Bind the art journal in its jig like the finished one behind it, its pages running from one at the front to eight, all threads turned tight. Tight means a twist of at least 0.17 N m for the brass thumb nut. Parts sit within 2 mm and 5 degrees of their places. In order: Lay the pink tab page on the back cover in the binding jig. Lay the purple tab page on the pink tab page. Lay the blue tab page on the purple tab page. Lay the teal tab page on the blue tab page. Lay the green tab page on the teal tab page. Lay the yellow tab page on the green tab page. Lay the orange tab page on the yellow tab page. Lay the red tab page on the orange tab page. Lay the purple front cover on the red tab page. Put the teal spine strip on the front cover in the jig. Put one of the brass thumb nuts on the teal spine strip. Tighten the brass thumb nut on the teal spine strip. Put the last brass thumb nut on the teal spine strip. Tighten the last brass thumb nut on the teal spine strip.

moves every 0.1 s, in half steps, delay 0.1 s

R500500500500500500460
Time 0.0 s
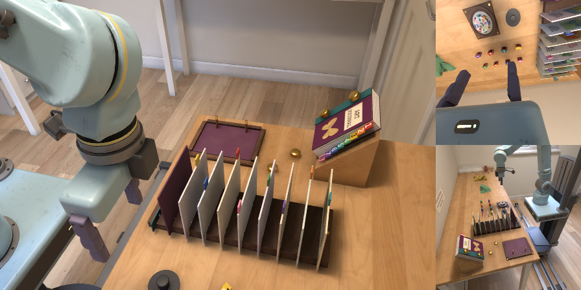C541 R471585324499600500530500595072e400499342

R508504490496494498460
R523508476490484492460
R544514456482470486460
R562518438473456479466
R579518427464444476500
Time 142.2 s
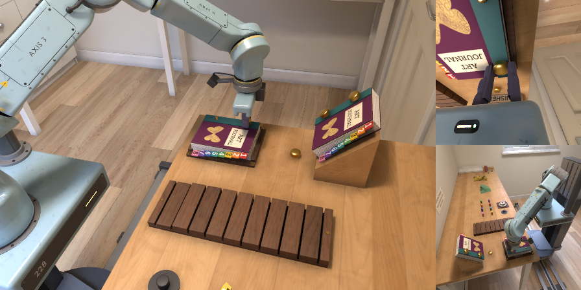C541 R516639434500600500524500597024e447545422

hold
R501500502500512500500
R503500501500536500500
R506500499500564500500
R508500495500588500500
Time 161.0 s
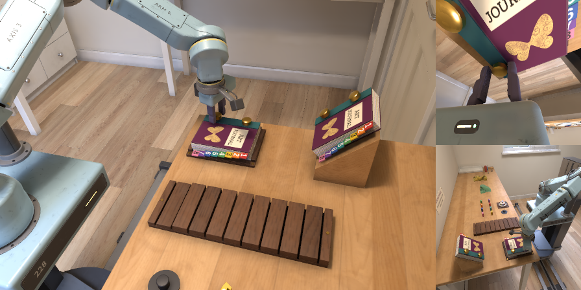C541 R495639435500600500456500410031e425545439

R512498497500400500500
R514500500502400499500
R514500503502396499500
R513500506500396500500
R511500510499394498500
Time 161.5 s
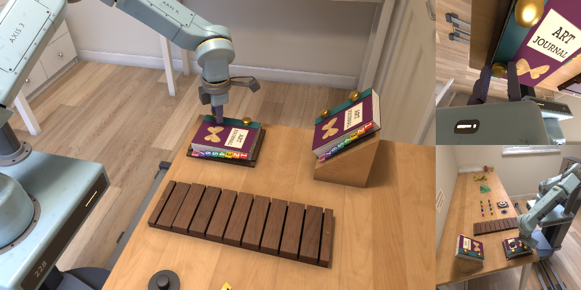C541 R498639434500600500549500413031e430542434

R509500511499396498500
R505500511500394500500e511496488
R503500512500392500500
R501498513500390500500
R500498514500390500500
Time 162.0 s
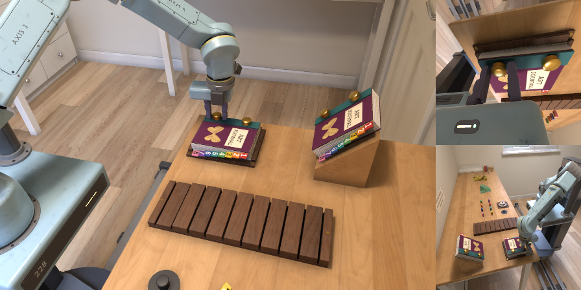C541 R500639438500600500600500497031e434540430

R497500511499400498500
R493500507501420497500
R492500503500450500469
R496500500500480500500
R498500501500496500500
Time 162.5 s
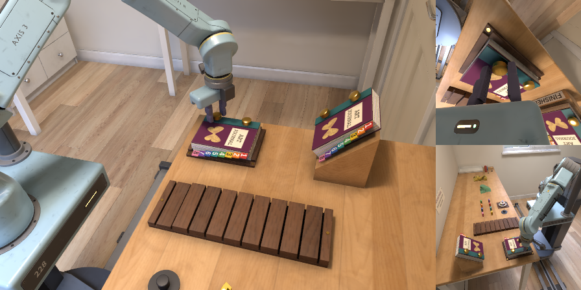C541 R499639440500600500577500564028e435538426

hold
hold
hold
R502500499500514500500
R503500498500538500500
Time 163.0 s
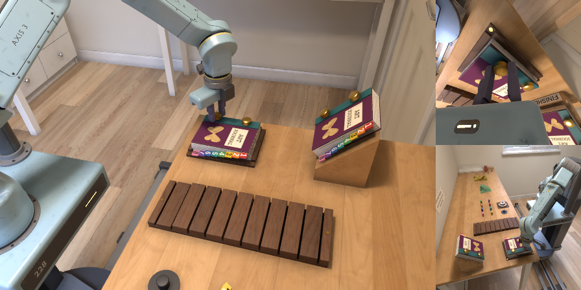C541 R498639440500600500577500564024e435538426

R504500495500564500500
R505500492501588502500
R504500491501604502500
R501500490500608500500
R498500489501608502500
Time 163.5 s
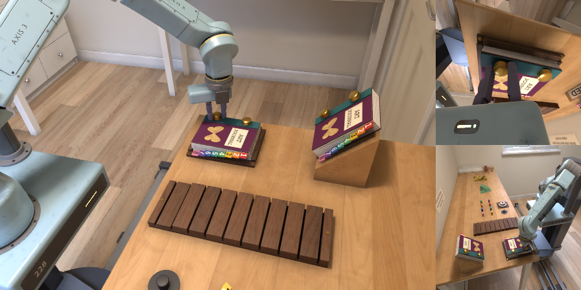C541 R499639437500600500600500494024e432540431

R496500490501606502500
R495502492501606502500
R494502494501606502500e484516524
R492502495501606502500
R492502495500604500500
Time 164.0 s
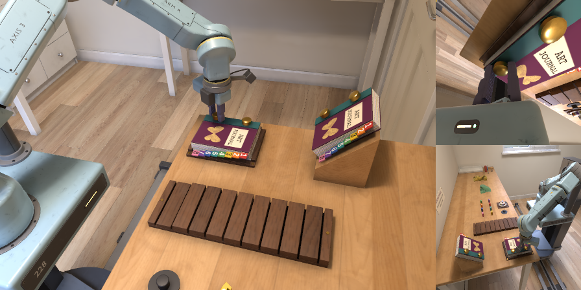C541 R497639435500600500548500412024e428544436

R492502498500602500500
R491502501501602502500
R492502503501602502500e485518521
R493502504500598500500e482522523
R494502506500596500500e486516518
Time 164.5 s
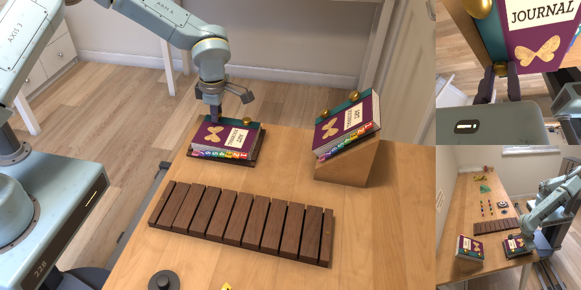C541 R495639435500600500455500411024e424547441

R494502506498598501500e488514515
R497502507498598501500e491512512
R498502508501596502500
R499502510501598502500
R501502509498596501500
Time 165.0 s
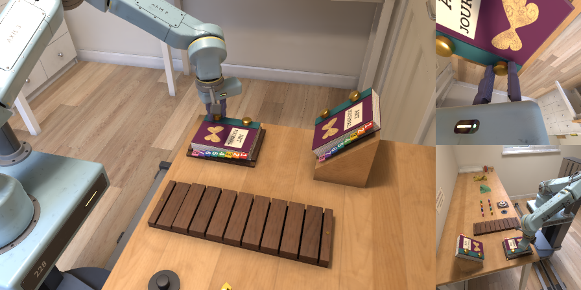C541 R493639437500600501402500483024e421550444

R503502508498594501500e496518512
R504502507499594503500e499518510
R506502506501592502500e501514506
R506502506501588502500e502518511
R508502505501578502500e502518511
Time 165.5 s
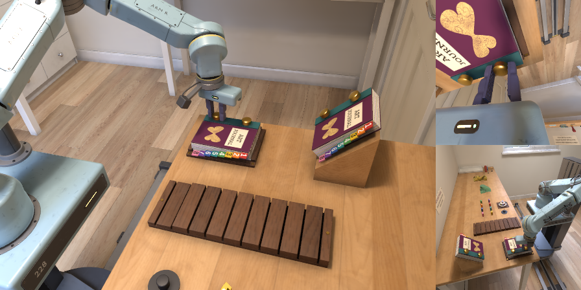C541 R494639440501600500424500565024e420554447

R507502503499560503500
R503502501501532502500
hold
R502502499500500500500
hold
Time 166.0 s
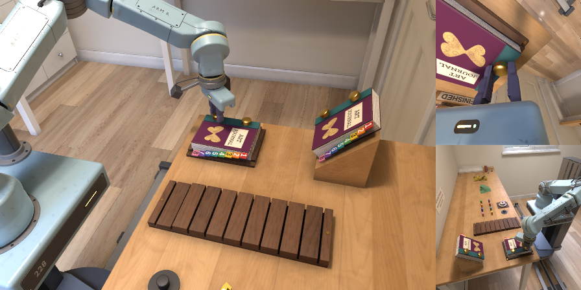C541 R495639440500600500453500588024e420555448

R502502499500500500510
R500502500500500500508
hold
hold
R499500498500494500500
R497500499500470500500
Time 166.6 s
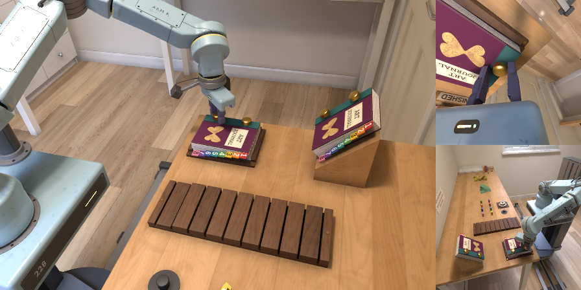C541 R495639441500600500452500588032e420555448

R493500500500446500500
R491500496500428500500
R491500494500414500500
R494498490500410500500
R497498488501408497500
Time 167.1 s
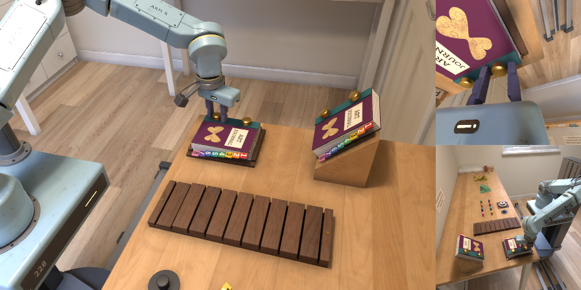C541 R493639439499600500410500544032e420552446

R500500488501408497500
R500500488500406500500
R503500489500406500500
R505500490500404500500
R505500490499404498500
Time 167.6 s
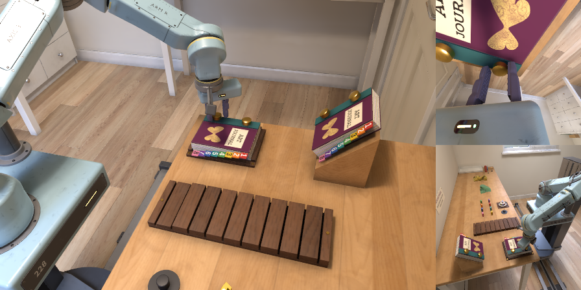C541 R493639436500600500410500457032e422548443

R508500490501404497500
R510500494502402499500
R513500494500402500500e514496489
R512500497500400500500
R513498499499398498500
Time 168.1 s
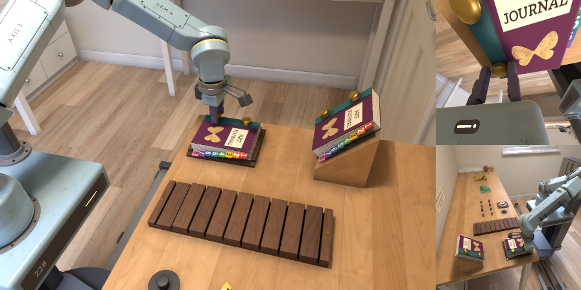C541 R496639434500600500481500402032e426546439

R514498500499400498500
R510500505500396500500
R511500507500396500500
R511500510500396500500
R507500512500394500500e511494488
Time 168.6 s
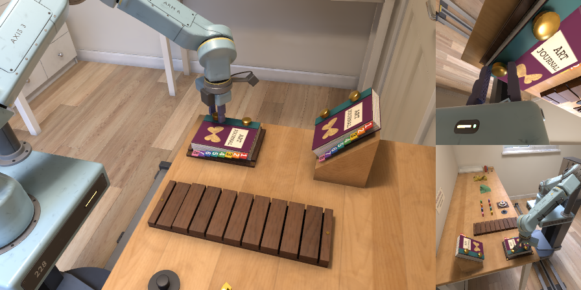C541 R499639435500600500571500430032e430544435

R506500513502392499500e509494488
R503498512502390499500
R500500512499392498500
R497500514499390498500
R495500515500390500500
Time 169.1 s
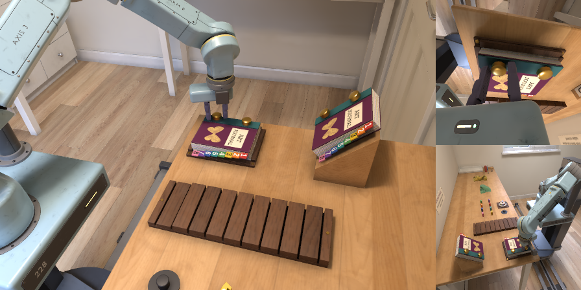C541 R500639439500600500597500526032e433541430

R493498511500390500500
R491498508499396498500
R489498502499414498500
R490500499500438500469
R494500499500468500500
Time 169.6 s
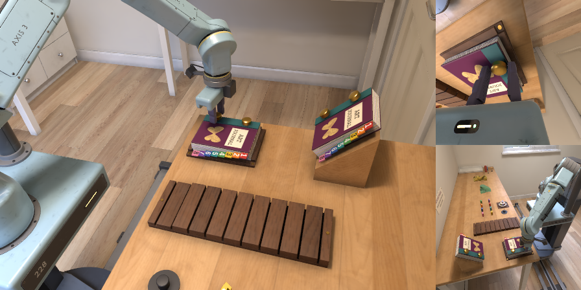C541 R498639441500600500537500593032e435537425

hold
R500502500500500500500
hold
hold
R501502502500506500500
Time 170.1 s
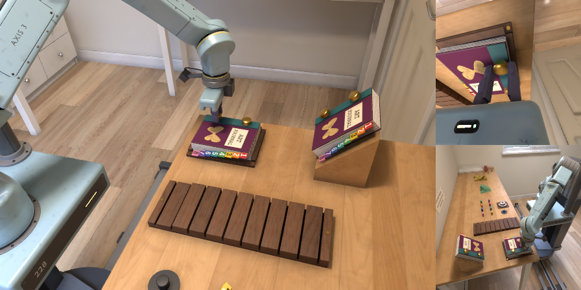C541 R497639440500600500529500596024e435537425

R503502501500528500500
R506502499500554500500
R507502496500582500500
R507502493501602502500
R506502491501610502500e489520528
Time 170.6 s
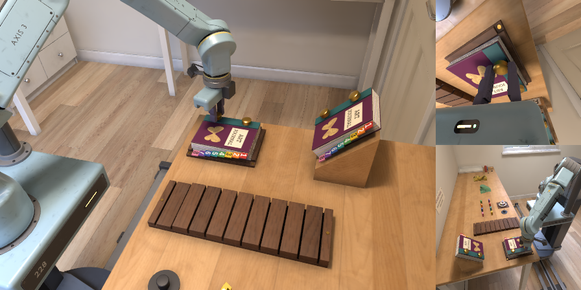C541 R498639440500600500570500571024e434539428

R505502492501610502500
R504502491501610502500
R501502490501610502500
R499502491498610501500
R497502492500606500500
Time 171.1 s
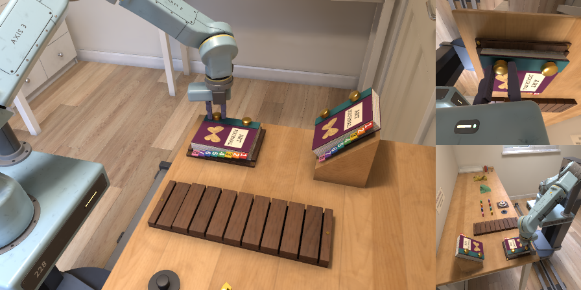C541 R499639437500600500597500476024e430543434

R496504493500606500500
R496504493500606500500
R495504496500606500500
R493504497500606500500e483520525
R493504500500606500500
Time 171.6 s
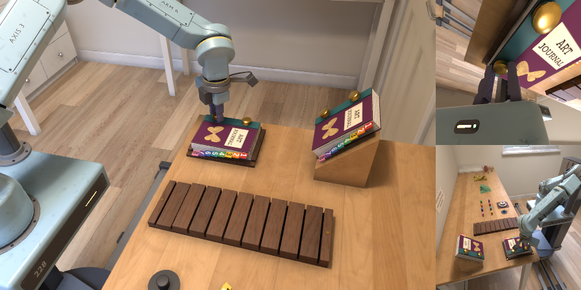C541 R497639435500600500532500405023e427546439

R493504500500602500500e484516519
R494504501500602500500
R495504503500602500500
R496504505500602500500
R496504505500598500500
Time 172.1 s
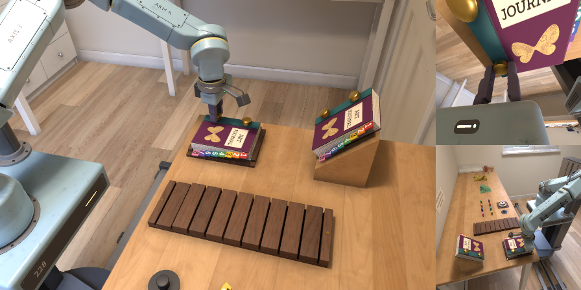C541 R494639436500600500441500419023e423548442

R497504507500598500500e489516516
R500504507498598501500
R500504507498596501500
R503504508500598500500
R503504508501598502500
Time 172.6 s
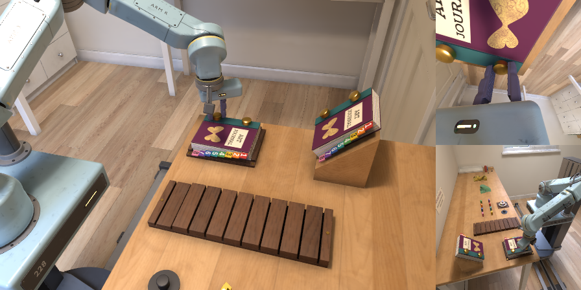C541 R493639438500600500400500498023e420551445

R504504507501598502500e500516507
R506504506499598503500e501518509
R506504506499592503500e500522512
R507504503499578503500e502520511
R504504502501560502500
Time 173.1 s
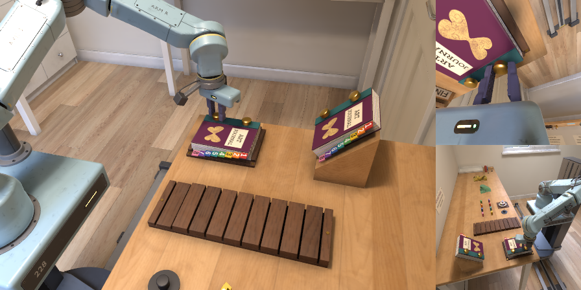C541 R494639440500600500435500576023e420555448

R503504501500532500500
hold
hold
R499504498501502502510
R499504498501502502508
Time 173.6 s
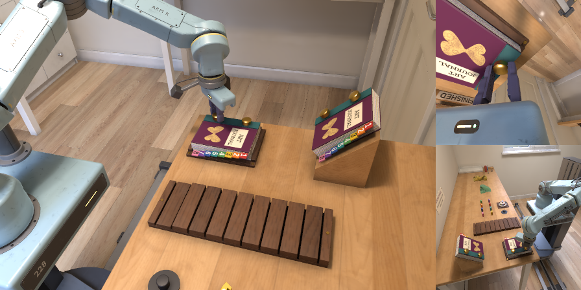C541 R495639440500600500451500587023e420556448

R502504499500500500500
hold
R502500499
R497500499500482500500
R493498500500456500500
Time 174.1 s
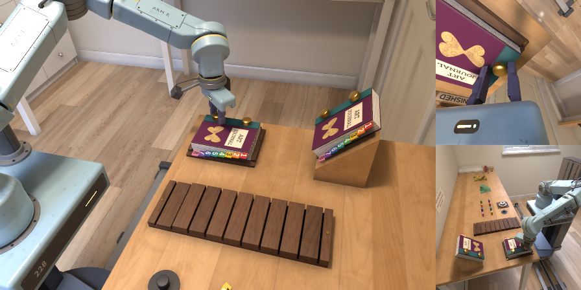C541 R495639441500600500450500587032e420556448

R492498498500434500500
R493500493499418498500
R494502490499410498500
R494500490500408500500
R498500489500408500500
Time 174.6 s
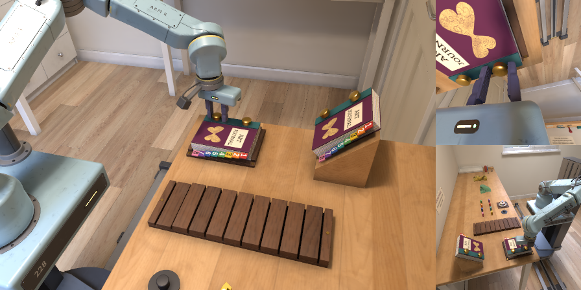C541 R493639439500600500406500533032e419553447

R502500487502406499500
R502500487502406499500
R503500489499406498500
R505498490499406498500
R508500490500404500500e511494491
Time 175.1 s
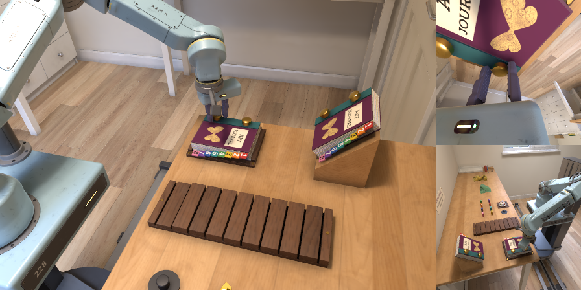C541 R493639436500600500415500447032e422549443

R511500491500402500500e513496490
R511500495500400500500e514494489
R511500495500400500500e516492488
R513500499502400499500e515492486
R513500502502398499500
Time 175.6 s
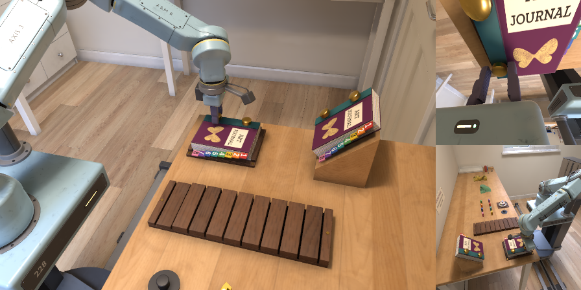C541 R496639434500600500483499401032e425548441

R512500504500398500500
R513500506499396498500
R511500507499396498500
R508498509500396500500
R506498513500396500500e510494489
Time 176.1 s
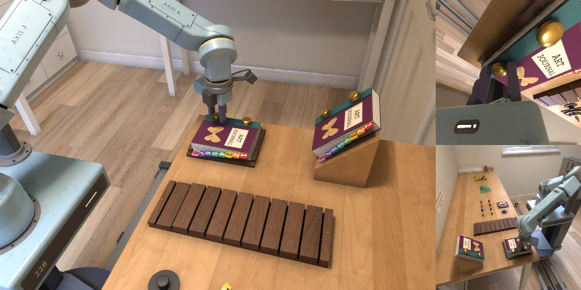C541 R499639435500600500580500440032e430545436

R506500513500398500500e506494491
R501500513500396500500e508492490
R498500513500396500500
R496500512502396499500
R494500513502396499500
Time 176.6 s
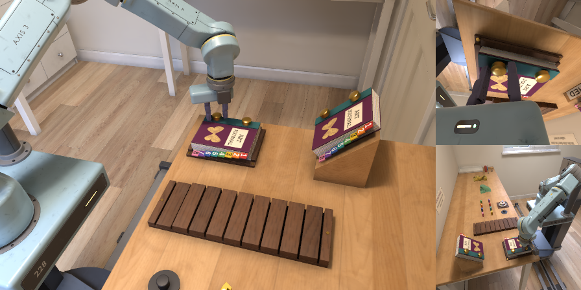C541 R500639439500600500594500534032e432542433

R492498510499396498500
R491498508499404498500
R489500502500420500500
R492500498500442500469
R496500498499474498500
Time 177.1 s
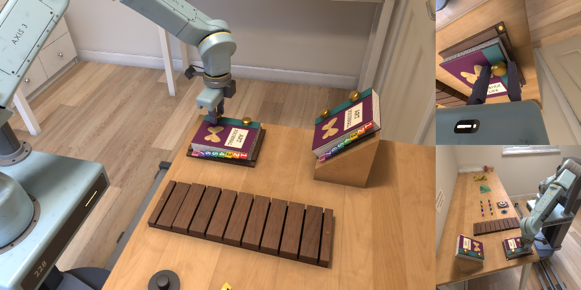C541 R498639441500600500534500594032e434538428

R497502499500494500500
hold
hold
hold
R500502500500510500500
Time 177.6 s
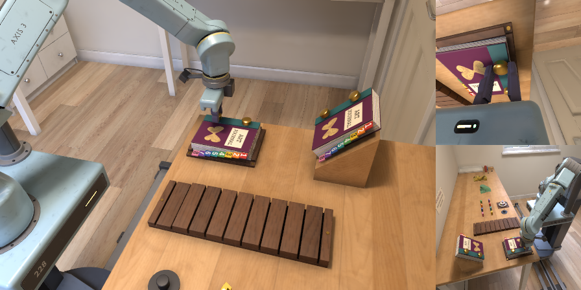C541 R497639440500600500527500596024e433538428

R502502499500534500500
R505502497500560500500
R507502496500584500500e490518522
R507502493501600502500e490522525
R506502494501606502500e492520521
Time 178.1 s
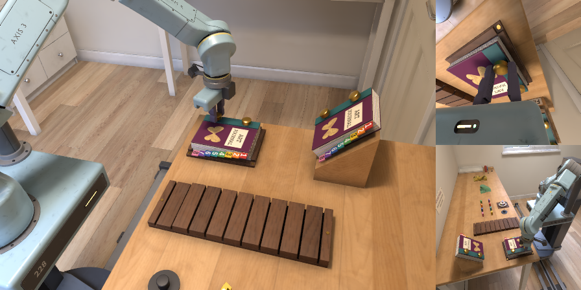C541 R498639440500600500571500570023e432541432

R505502492501608502500
R504502491501606502500
R502502492499606503500
R499502491499606503500
R497502492500606500500
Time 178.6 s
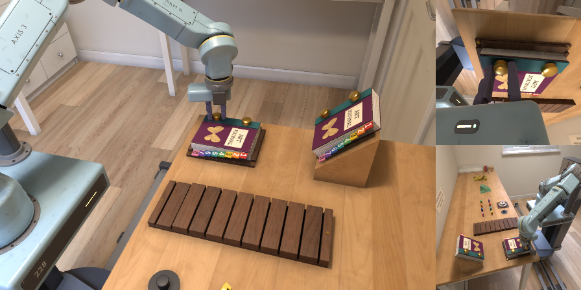C541 R499639437500600500598500478024e430545436

R496502493500608500500
R496502493500606500500
R495502496500604500500e485516521
R493504497500602500500e483522525
R494504499500604500500
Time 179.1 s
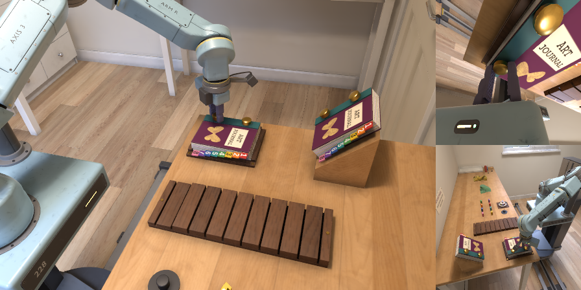C541 R497639435500600500535500406023e426548441

R493504500500602500500
R494504501500602500500
R495504503500600500500e486514516
R495504503500596500500
R496504505500598500500
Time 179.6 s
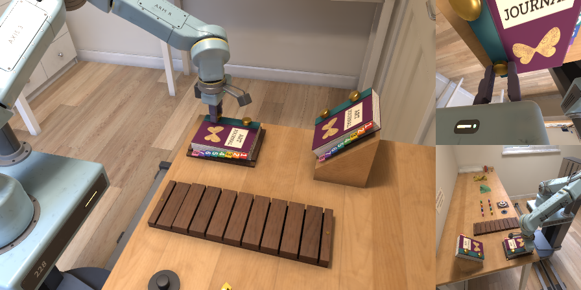C541 R494639436500600500445500417023e422550444

R497504507498598501500
R499504506498598501500
R500504507498598501500e493516511
R501504506498596501500
R503504508498596501500
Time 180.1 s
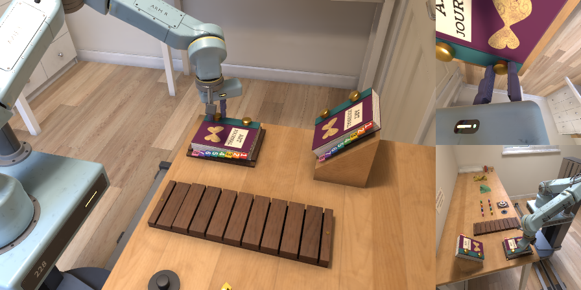C541 R493639438500600500400500493023e420552446

R504504507501598502500
R506504506501598502500e503514508
R506504506499596503500e500522512
R505504504499584503500e500522512
R506504501501568502500
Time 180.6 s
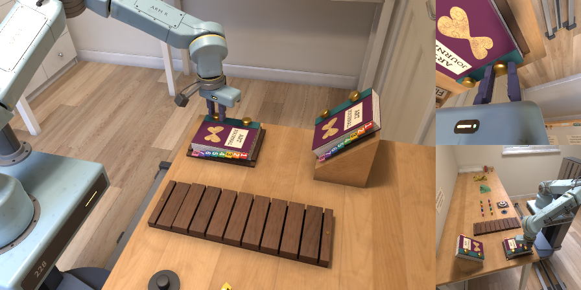C541 R494639440500600500432500573023e419556448

R503504501500540500500
R502504499500516500500
R500504500
hold
R500504500501500502510
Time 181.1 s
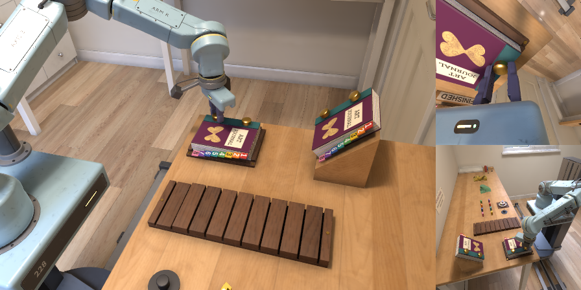C541 R495639440501600500453500588023e419557449

R500504500501500502508
R500504500500500500500
hold
hold
hold
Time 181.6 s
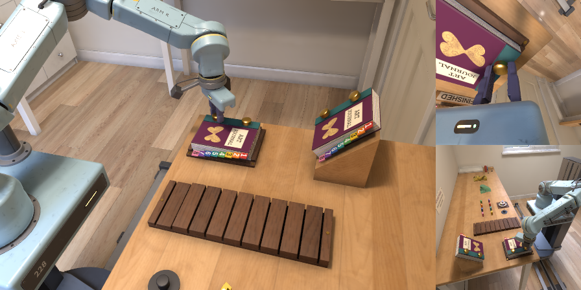C541 R495639441500600500452500588031e420557449

R501500497500496500500
R497500499500476500500
R493500500500452500500
R491500496500430500500
R491500494500416500500e493496500
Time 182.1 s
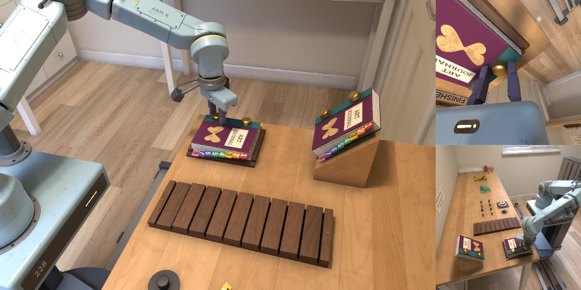C541 R494639440500600500431500573031e419556448

R495498492499410498500e496496500
R496500490499408498500e499494498
R498500489502410499500e502494496
R500500488500410500500e509484488
R502498487500410500500e516464473
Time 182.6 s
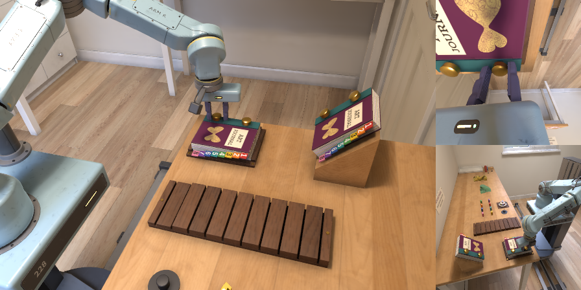C541 R493639438500600500400500496031e419553447

R504500488502408499500e518466472
R507500489502404499500
R506500491499402498500
R509498492499402498500
R511500495500400500500
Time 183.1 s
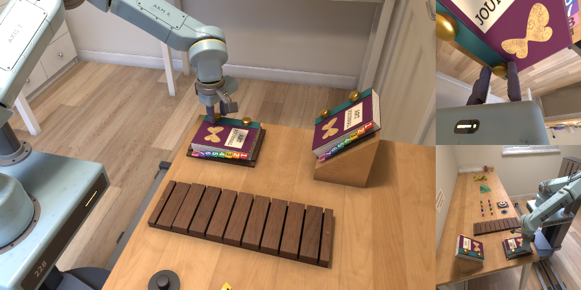C541 R494639435500600500442500419031e424547441

R514500496500402500500
R513500499502400499500
R513500502502398499500e513494487
R513500502499398498500
R510500505499394498500
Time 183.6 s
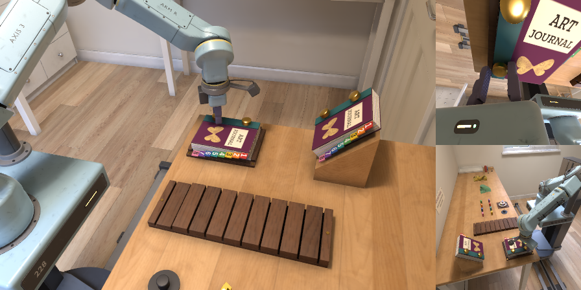C541 R498639434500600500532500405031e428546437

R511498507500394500500
R509500511500394500500
R506500513500392500500
R504498514500392500500
R502500515500390500500e507492489
